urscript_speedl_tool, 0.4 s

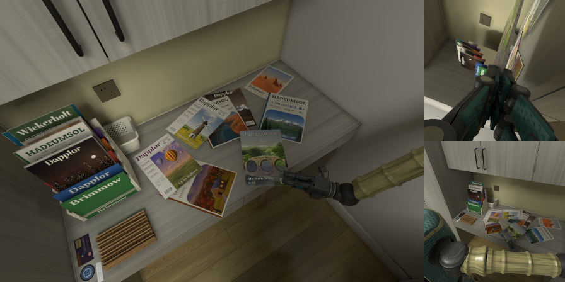R 236 842 375, -96 -10 27, -8 99 10, 3. Base. Camera 909, -6 83 56, 100 7 0

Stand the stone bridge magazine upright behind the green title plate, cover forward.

speedl(in_tool([-0.059, 0.000, 0.029, -0.05, 0.90, -0.07]), a=5)
rq_move(254)
set_base([0.000, 0.000, 0.000])
